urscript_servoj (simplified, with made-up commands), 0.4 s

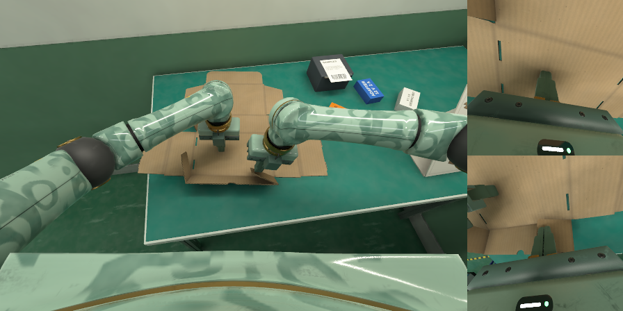R joints 66 32 -91 107 88 -83 101, 385 -70 59, 0 21 -98, -1 -98 -21, 0. L joints 54 9 -68 70 81 -106 87, 477 39 15, -1 -1 -100, -2 -100 1, 0. Torso joints 376. Base. Camera 118 0 595, 49 0 -87, 0 -100 0
right: servoj([1.1435, 0.5623, -1.5806, 1.8667, 1.5300, -1.4553, 1.7653])
right: rq_move(255)
left: servoj([0.9373, 0.1496, -1.1893, 1.2228, 1.4121, -1.8418, 1.5147])
left: rq_move(255)
set_torso([0.376])
set_base([0.000, 0.000, 0.0000])

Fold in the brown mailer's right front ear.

right: servoj([1.2036, 0.6544, -1.5463, 1.7856, 1.6548, -1.4849, 1.5901])
right: rq_move(243)
left: servoj([0.9330, 0.1474, -1.1912, 1.2066, 1.4068, -1.8335, 1.5025])
set_base([0.000, 0.000, -0.0001])
